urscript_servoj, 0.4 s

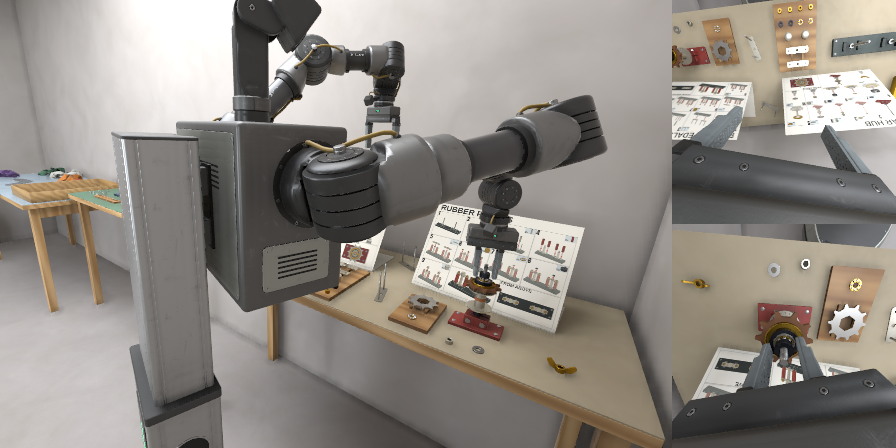R joints 106 20 -115 84 -72 17 118, 588 -197 158, 0 0 -100, -59 81 0, 33. L joints 138 3 -144 58 -84 65 123, 591 227 453, 0 0 -100, 0 100 0, 110. Torso joints 775. Base. Camera -195 -588 488, 58 77 -27, 80 -59 5
servoj([1.8539, 0.3468, -2.0072, 1.4725, -1.2619, 0.2945, 2.0546]) # right
rq_move(178) # right
servoj([2.4144, 0.0605, -2.5145, 1.0169, -1.4706, 1.1275, 2.1467]) # left
rq_move(0) # left
set_torso([0.775])
set_base([0.000, 0.000, 0.0000])

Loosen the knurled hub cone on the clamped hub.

servoj([1.8568, 0.3446, -2.0151, 1.4707, -1.2547, 0.3002, 2.1152]) # right
rq_move(224) # right
servoj([2.4141, 0.0620, -2.5118, 1.0186, -1.4707, 1.1250, 2.1483]) # left
set_base([0.000, 0.000, -0.0005])
